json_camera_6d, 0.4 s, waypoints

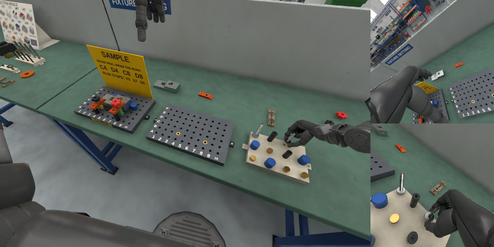R 408 67 586, -24 61 76, 3 -77 63, 10, tips 15 28 124, 15 62 126, 6 44 70, -10 40 62, -21 39 56. L -74 -219 330, 0 64 77, -20 76 -62, 96, tips 15 12 123, 21 -106 124, 4 -106 125, -13 -107 122, -28 -104 102. Base. Head 12 50. Camera 545, 0 -63 -77
{"right": {"position": [0.408, 0.067, 0.586], "rotation": [-0.971, -0.175, -0.165, 0.032, -0.773, 0.633], "gripper": 0.010, "thumb": [0.015, 0.028, 0.124], "index": [0.015, 0.062, 0.126], "middle": [0.006, 0.044, 0.070], "ring": [-0.010, 0.040, 0.062], "little": [-0.021, 0.039, 0.056]}, "left": {"position": [-0.074, -0.219, 0.330], "rotation": [0.979, 0.156, -0.130, -0.203, 0.756, -0.623], "gripper": 0.096, "thumb": [0.015, 0.012, 0.123], "index": [0.021, -0.106, 0.124], "middle": [0.004, -0.106, 0.125], "ring": [-0.013, -0.107, 0.122], "little": [-0.028, -0.104, 0.102]}, "base": [0.000, 0.000, 0.000], "head": [0.205, 0.870]}

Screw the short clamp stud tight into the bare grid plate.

{"right": {"position": [0.363, 0.019, 0.536], "rotation": [-0.964, -0.066, -0.256, -0.114, -0.770, 0.628], "gripper": 0.000, "thumb": [0.017, 0.046, 0.119], "index": [0.018, 0.044, 0.120], "middle": [0.006, 0.044, 0.066], "ring": [-0.010, 0.041, 0.058], "little": [-0.021, 0.040, 0.053]}, "left": {"position": [-0.075, -0.219, 0.329], "rotation": [0.979, 0.156, -0.130, -0.203, 0.757, -0.621], "gripper": 0.096, "thumb": [0.015, 0.012, 0.123], "index": [0.021, -0.106, 0.124], "middle": [0.004, -0.106, 0.125], "ring": [-0.013, -0.107, 0.122], "little": [-0.028, -0.104, 0.102]}, "base": [0.000, 0.000, 0.000], "head": [0.203, 0.869]}
